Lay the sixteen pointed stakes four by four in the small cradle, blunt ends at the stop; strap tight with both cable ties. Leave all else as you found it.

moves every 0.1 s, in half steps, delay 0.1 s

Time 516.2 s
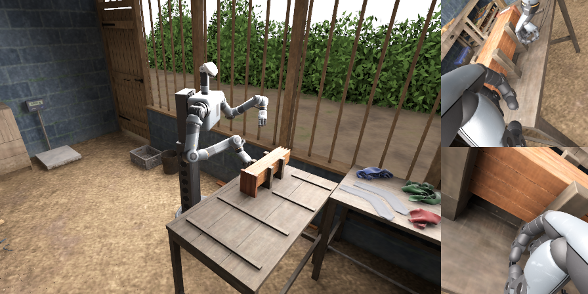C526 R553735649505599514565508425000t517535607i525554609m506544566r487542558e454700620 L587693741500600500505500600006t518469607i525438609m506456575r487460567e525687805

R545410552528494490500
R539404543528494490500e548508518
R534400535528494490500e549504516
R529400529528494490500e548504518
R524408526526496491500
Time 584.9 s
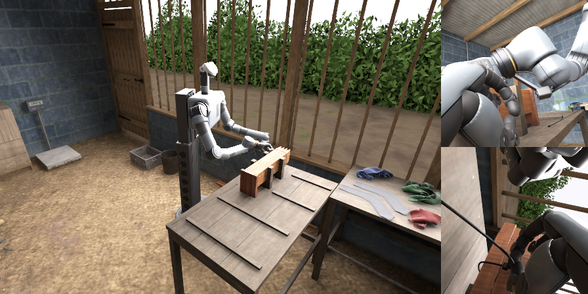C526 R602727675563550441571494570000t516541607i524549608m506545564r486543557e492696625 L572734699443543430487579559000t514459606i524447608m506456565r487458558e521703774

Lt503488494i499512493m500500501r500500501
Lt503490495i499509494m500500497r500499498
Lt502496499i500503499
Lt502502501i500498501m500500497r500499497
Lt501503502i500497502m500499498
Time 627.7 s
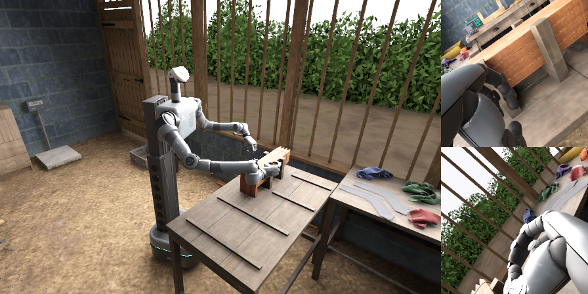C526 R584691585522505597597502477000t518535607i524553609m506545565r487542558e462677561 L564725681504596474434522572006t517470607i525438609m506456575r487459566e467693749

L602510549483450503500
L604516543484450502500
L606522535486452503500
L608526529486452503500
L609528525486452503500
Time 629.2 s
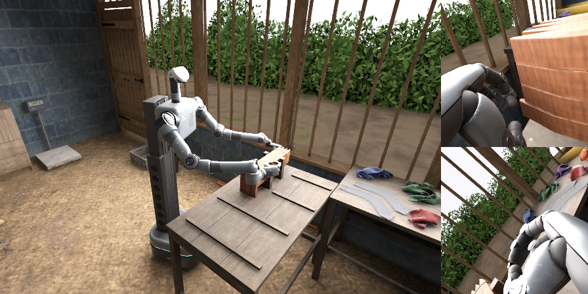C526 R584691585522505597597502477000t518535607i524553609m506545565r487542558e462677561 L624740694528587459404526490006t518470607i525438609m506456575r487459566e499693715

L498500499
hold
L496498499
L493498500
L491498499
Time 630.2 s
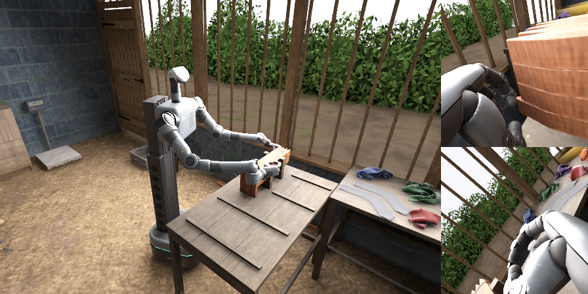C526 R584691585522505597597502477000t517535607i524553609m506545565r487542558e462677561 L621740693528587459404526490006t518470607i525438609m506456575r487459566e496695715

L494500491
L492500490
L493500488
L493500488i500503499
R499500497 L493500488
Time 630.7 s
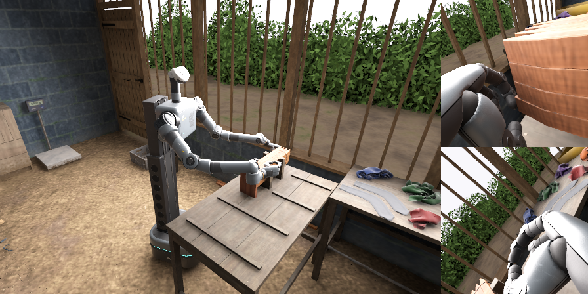C526 R584691586522505597597502478000t517535608i524553609m506545565r487542558e463677561 L620740693528587459404526490007t518470607i526436609m506456575r487459566e495696715

L497500491i500503499
Li500503499
L497500493i500504499
L496500495
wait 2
Li500504499
L497500498
L497492515
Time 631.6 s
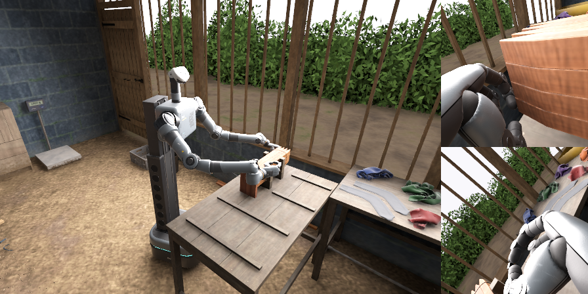C526 R584691585522505597597502477000t517535608i524553609m506545565r487542558e463677561 L620740692528587459404526490007t518470607i525437609m506456575r487459566e494696714

L494484534i500505498
L468468551i500501499
L437456554501504498500i500498500
R499498504 L412458535507520497500i500497501
L398464501511536498500
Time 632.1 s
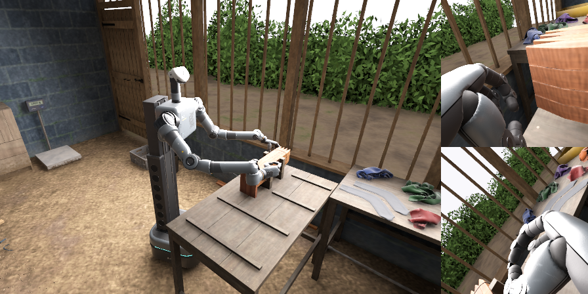C526 R584691585523505597597502477000t517535608i524553609m506545565r487542558e462677561 L613733701528587459404526491005t518469607i525440608m506456575r487459566e486699723

L395474473516546498500e434498566
L398484455517552497500
R499500497 L400488448517556497500
L400490448518556498500
L403494447517556497500
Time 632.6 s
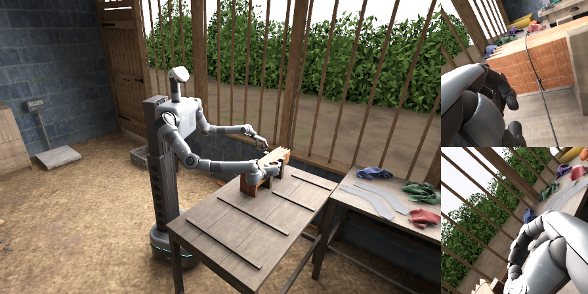C526 R584691585522505597597502478000t517535608i524553609m506545565r487542558e463677561 L585727695515592464410528534006t518470607i525438609m506456575r487459566e470698740

L405500444517556497500
L408506440518554498500
L413510436518554498500
L416516434517554497500
Rt501505497 L418520433518556495500
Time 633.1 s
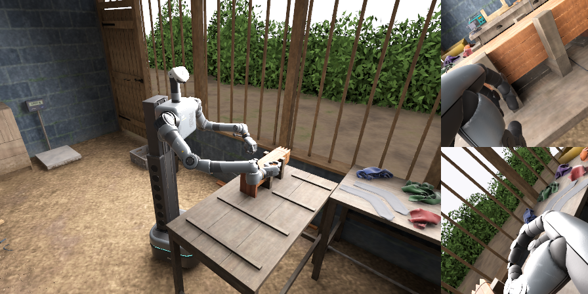C526 R584691585522505597597502477000t517535608i524553609m506545565r487542558e462677561 L560727680503597477440520577006t518470607i525438609m506456575r487459566e465692750

L421524430518554495500e525498495
L424526427517554497500e532502485
L429526430517550497500
L435524439517544497500
L449520454513536499500
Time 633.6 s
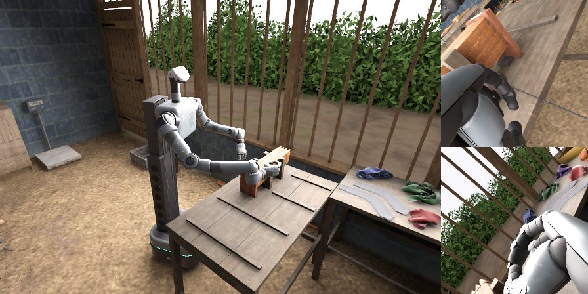C526 R584691585522505597597502477000t517535607i524553609m506545565r487542558e462677561 L538734661500600493485507599006t518470607i525438609m506456575r487459566e472691749

L466514468507524500500
L482506483503512499500
hold
hold
hold
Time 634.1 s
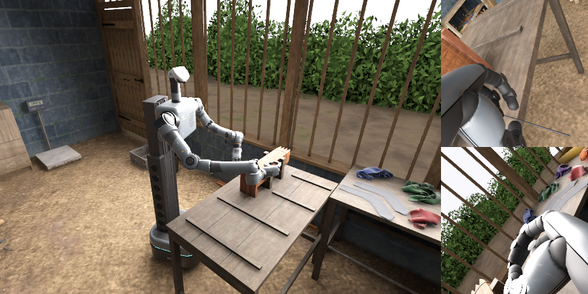C526 R584691585522505597597502477000t517535607i524553609m506545565r487542558e462677561 L530737654501600500505500600006t518470607i525438609m506456575r487459566e477692746

L499518497498506499500
L496538495498514499500
L496558492498516499500
L496572492498516499500
L496564495498510499500
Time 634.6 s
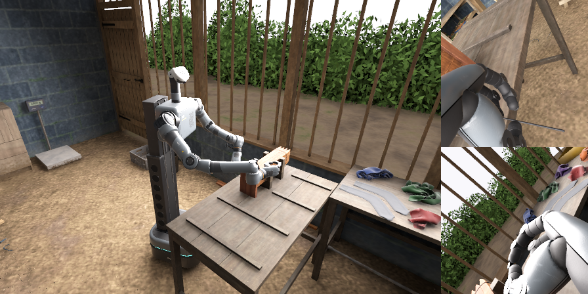C526 R584691585522505597597502477000t517535607i524553609m506545565r487542558e462677561 L530747653501600499514501599006t518470607i525438609m506456575r487459566e478693744

L498546499498504499500
L500524500
hold
hold
hold
Lt500495500i500505500
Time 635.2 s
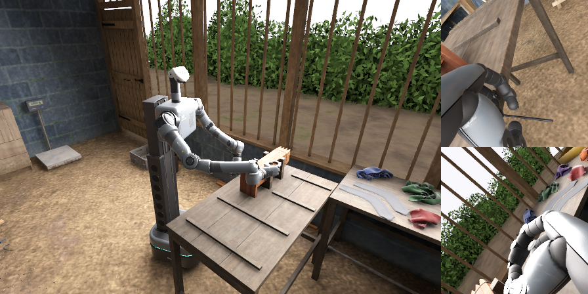C526 R584691585522505597597502477000t517535607i524553609m506545565r487542558e462677561 L530756652501600498518501598006t518470607i525438609m506456575r487459566e478694742

hold
Li500505500
Lt500497500i500505500
Li500505500
Lt500498500i500505500
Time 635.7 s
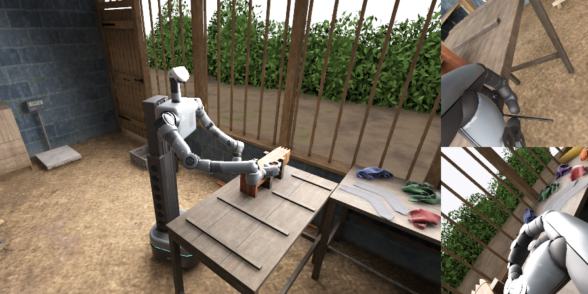C526 R584691585522505597597502477000t517535607i524553609m506545565r487542558e462677561 L530756653501600498518501598000t518464607i525445609m506456575r487459566e478694742

Lt500497500i500505499
Lt500496500i500505499
Lt500496500i500505498
Lt500496500
Lt500495500
Li500503499
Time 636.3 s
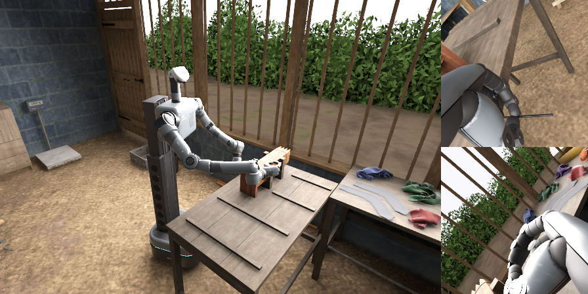C526 R584691585522505597597502477000t517535607i524553609m506545565r487542558e462677561 L530756653501600498518501598000t517461608i524450609m506456575r487459566e478694742

Lt501498498i500503498
Lt501495496i499506496m500500497r500500498
Lt501492495i499509494r500500497
Lm500500497
Lt502492496m500500497r500500497
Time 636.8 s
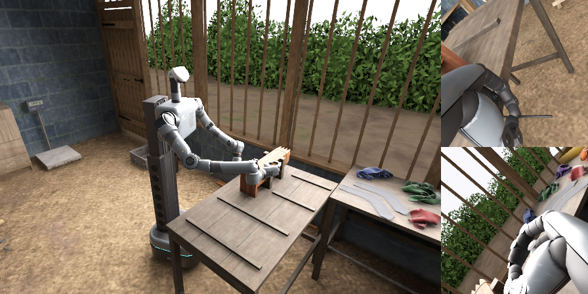C526 R584691585522505597597502477000t517535607i524553609m506545565r487542558e462677561 L530756653501600498518501598000t516460607i524452608m506456572r487459564e478694742

Lm500500497r500500497
Lm500500497
Lm500500497r500500497
Lm500500497
R499500502497500498500 L501492498m500500497r500499497
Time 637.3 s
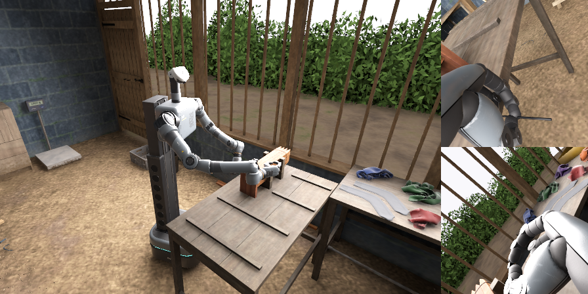C526 R584691585522505597597502477000t517535607i524553609m506545565r487542558e462677561 L530756653501600498518501598000t516459607i524452608m506456568r487459560e478694742

R496502502493496496500 L504478493501500503500m500500497
R495504504492494494500 L510466485503498507500m500500497r500499498
R494504506488492492500 L515458474507494512500m500499498r500499498
R493506507485490490500 L516456462510488521500r500499499
R492508509485488487500t501504498 L516460455513484528500
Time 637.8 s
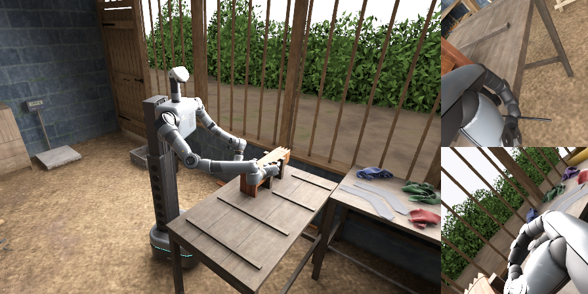C526 R583692586518512598598495482000t517535607i524553609m506545565r487542558e463677561 L532748648494600502514499599000t516459607i524452608m506455564r487458557e482694739

R491508511481488485500 L514466454511484534500
R488508511477486484500 L512470457506482538500
R486508514475484483500 L508476467497480537500
R484510516476482482500 L502482479490480537500e499510473
R484508516475482483500 L501486488485480536500
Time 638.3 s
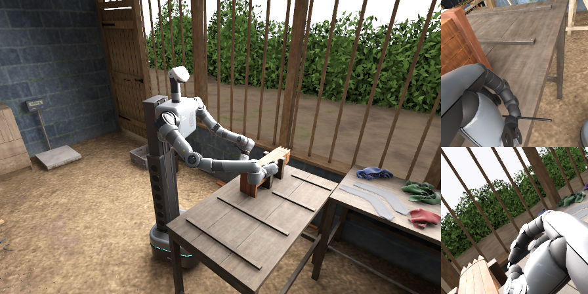C526 R579695589509530595597478498000t517535607i524553609m506545565r487542558e465675562 L533740637462592502498497600000t516459607i524452608m506455563r486457557e493694726

R486504514474484485500 L499486490483478537500
R485504512473484487500 L498488489483478537500
R483502510471482490500 L498490489484480535500
R485498512470482492500 L499488487484480535500
R485498512470484492500e498484482 L498488489485480536500
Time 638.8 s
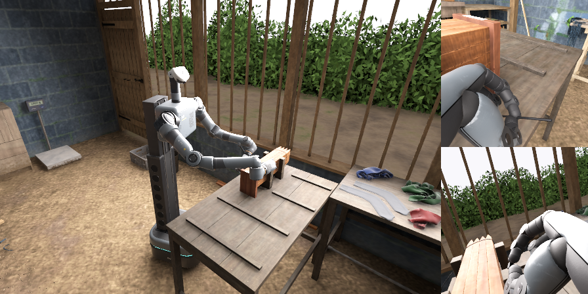C526 R575697593499553585592468521000t517535607i524553609m506545565r487542558e467673561 L532735633435573478478509597000t516459607i524452608m506455563r486457557e490697722

R485496512468484493500 L496490488485480536500
R483496510468484493500 L495490489485478536500
R484496513470484494500 L496490488484478535500
R484494513470484494500 L496490488483480537500
R483494515470484494500 L496490488485478536500
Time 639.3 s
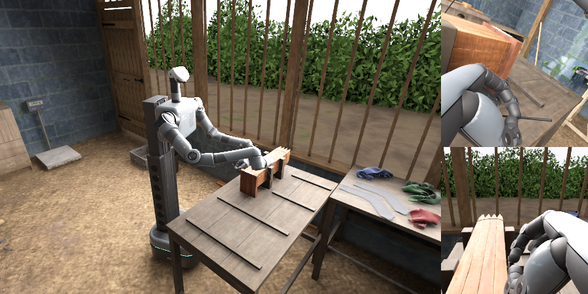C526 R570697595492575565586471543000t517535607i524553609m506545565r487542558e466669557 L531731629421542455455511589000t516459607i524452608m506455563r486457557e485700719

R477498516469486496500 L499490487491476535500
R471498522467488495500 L502492487497474534500
R466498525466490497500 L506494487500470532500
R461500529466490497500 L509494487506468531500
R458500534468492498500 L512494486508468532500
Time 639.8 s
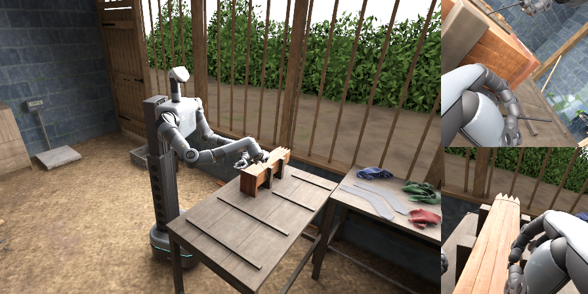C526 R563698600489592538579484560000t517535607i524553609m506545565r487542558e463667552 L532728625426515434433497574000t516459607i524452608m506455563r486457557e476704718

R457502536468492498500 L512492486508470532500
R454502536467492495500 L510492485506470531500
R454504539470494492500e485490483 L509492487507468529500
R454510539475498488500e482496483 L509494487509468530500
R454512536477498484500 L509494487508470532500
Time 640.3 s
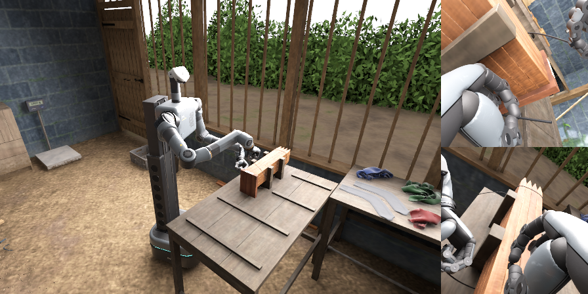C526 R551699609494599508574499567000t517535607i524553609m506545565r487542558e459664547 L535726621447502415419471551000t516459607i524452608m506455563r486457557e466706721

R454516536481498482500 L509492487507472529500
R460518534483500482500 L509492487505474525500
R466516530485500483500 L507494490505478521500
R469516525487500487500 L504496491503484517500
R475514519491500489500 L503498495504488512500e491500496
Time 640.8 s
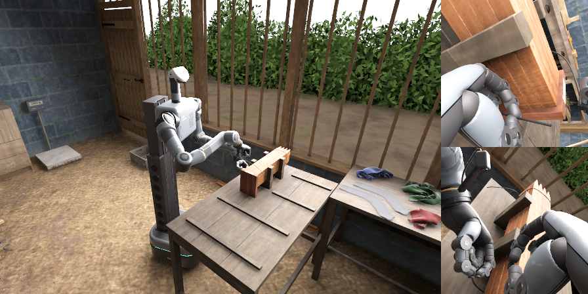C526 R540703617510599491574499567000t517535607i524553609m506545565r487542558e452668545 L538724617468497405419449529000t516459607i524452608m506455563r486457557e458707720

R480510515492500490500 L502498497502492508500
R485508512493500493500
R492504509
R497502505
hold
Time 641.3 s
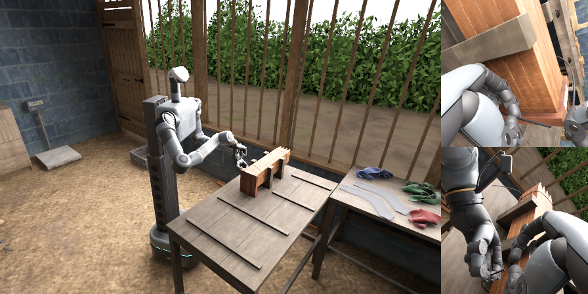C526 R536705620516598485574498567000t517535607i524553609m506545565r487542558e450671546 L539724617473496404420445525000t516459607i524452608m506455563r486457557e456708719

hold
hold
R502504497503498499500
R505510496507498497500
R506512494508498498500
R506512494507498500500
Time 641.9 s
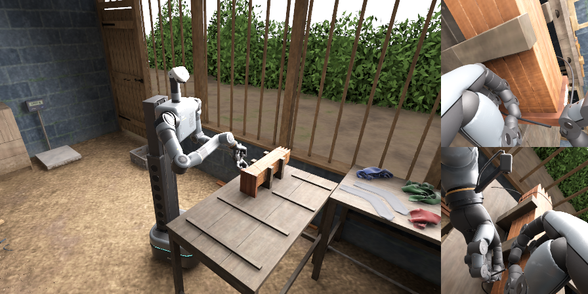C526 R537707620517598489573495568000t517535607i524553609m506545565r487542558e449672546 L539724617473496404420445525000t516459607i524452608m506455563r486457557e456708719

R503508495504500501500
R501506498 L500500500
R500506500
R500510500
R503510499
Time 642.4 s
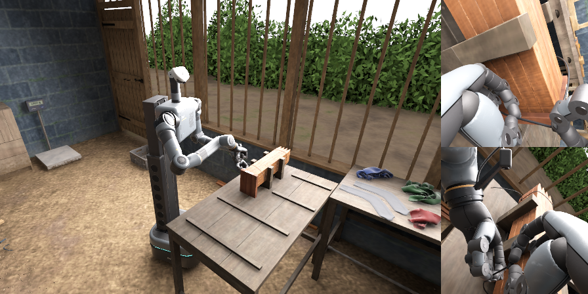C526 R538709619517598491573493568000t517535607i524553609m506545565r487542558e447673545 L539724616473496404420445525000t516459607i524452608m506455563r486457557e456708719

R503510499
R501510498
R500512500
R500512500
R501510498
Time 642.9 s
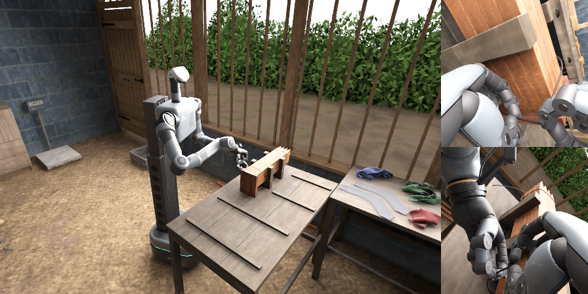C526 R538712619517598491573493568000t517535607i524553609m506545565r487542558e447674546 L539724616473496404420445525000t516459607i524452608m506455563r486457557e456708719

R503510499
R503510499
R503512499
R501510498
R500506500
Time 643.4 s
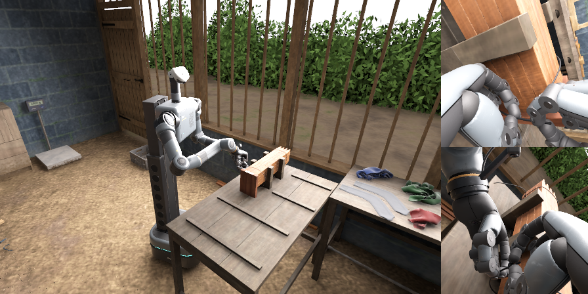C526 R539715619517598491573493568000t517535607i524553609m506545565r487542558e447675547 L539724616473496404420445525000t515459607i524452608m506455563r486457557e456708719

hold
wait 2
R500506500t501505498i500495497m500500499r500501499
R500508500
R498510499r500501499
R498510499m500500499
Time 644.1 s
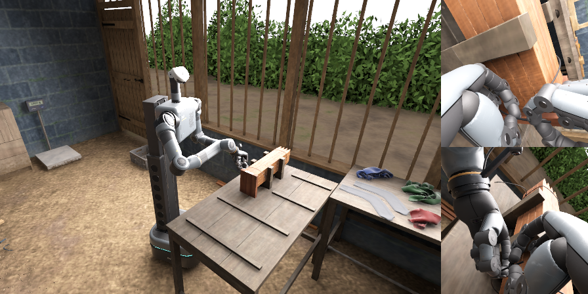C526 R539716619517598491573493568000t517535607i524553609m506545565r486542557e446675547 L539724616473496404420445525000t515459607i524452608m506455563r486457557e456708719

R501510498
R501508498
R501508498
R501510498
R501510498
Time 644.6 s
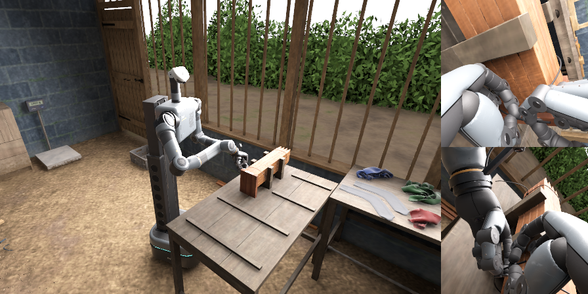C526 R539717619517598491573493568000t517535607i524553609m506545564r486543557e446676547 L539724616473496404420445525000t515458607i524452608m506455563r486457557e456708719

R501508498
R500506500
hold
hold
hold
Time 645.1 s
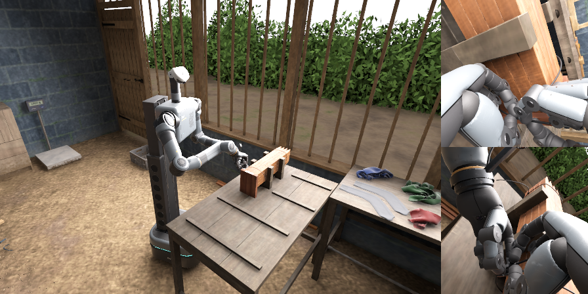C526 R539718619517598491573493568000t517535607i524553609m506545564r486543557e446676547 L539724616473496404420445525000t515458607i524452608m506455563r486457557e456708719

R501502498
Rt500502499i500499498m500499503r500499502
Rt500498500i500505499m500500506r500499505
Rt500495501i501508500m500498508r500497507
Rt500495501i501509501m500499508r500498507
Rm500500505r500499505
Ri500502500m500501503
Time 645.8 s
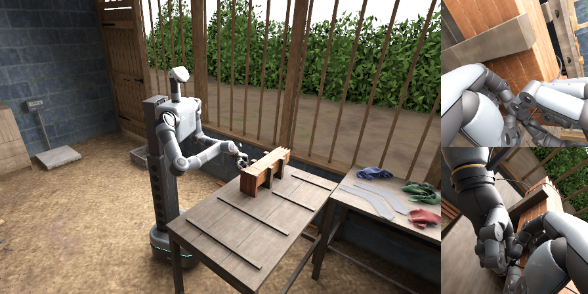C526 R539719618517598491573493568004t517531608i525561609m506543572r487540564e446676547 L539724616473496404420445525000t515459607i524452608m506455563r486457557e456708719

hold
hold
Ri500499500
hold
hold
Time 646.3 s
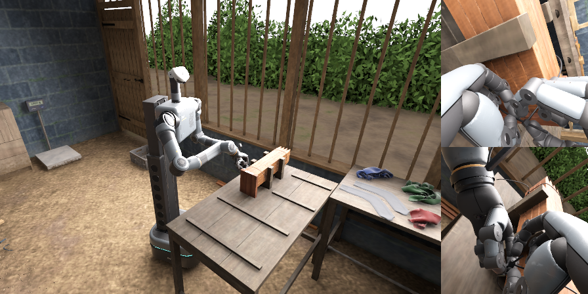C526 R539719619517598491573493568007t517530608i525563609m506544575r487540567e446676547 L539724616473496404420445525000t515459607i524452608m506455563r486457557e456708719

R500494500
R502478497 L500498500
R508462491501504503500
R522452486503512507500 L500496500502498501500
R532452481504520508500 L500494500502496501500
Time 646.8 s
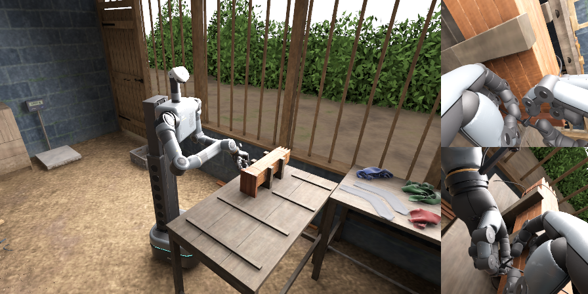C526 R540714618516598491574494567006t517530608i525562609m506544575r487540567e447674547 L539724616473496404420445525000t515459607i524452608m506455563r486457557e456708719

R531466480504526508500 L500492500502496501500
R525480481504532508500 L502492501501494503500
R521488483507534507500 L502490501501494503500e495500504
R517492485508532506500 L502486501502494501500e499498509
R516494484507532504500 L500484500503492502500e498498506
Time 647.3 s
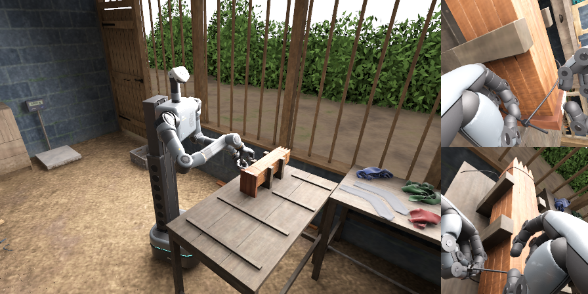C526 R547706613507600494589497545006t517530608i525562609m506544575r487540567e453673549 L540722617477497403420443520000t515459607i524452608m506455563r486457557e454708719

R516494484507532504500 L500488500502492504500e497500505
R514494486507530504500 L502488501501494503500e499500504
R512496489505526503500 L502490501501496503500e499498504
R508496491503520502500 L500494500502496501500e503498507
R506498494503512502500 L500496500e504498508
